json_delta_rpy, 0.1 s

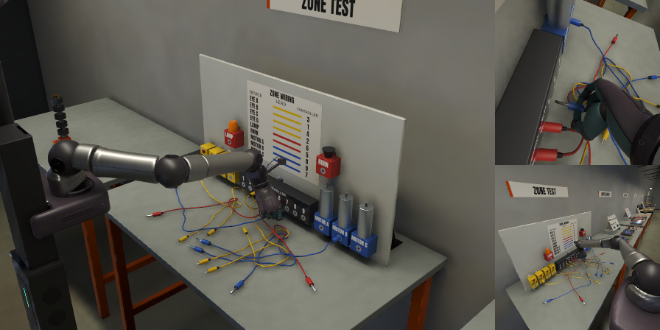R 660 -318 51, 32 22 -92, -25 -92 -31, 3, tips 15 34 106, 18 58 108, 6 45 62, -10 44 56, -22 42 51. Base. Camera -443 -1529 1077, 56 70 -45, 77 -64 -2

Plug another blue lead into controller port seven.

{"arm": {"position": {"x": -0.2, "y": 0.4, "z": -0.1}, "rotation": {"roll": 0.0, "pitch": -0.2, "yaw": 0.3}, "grip": 0.00}}
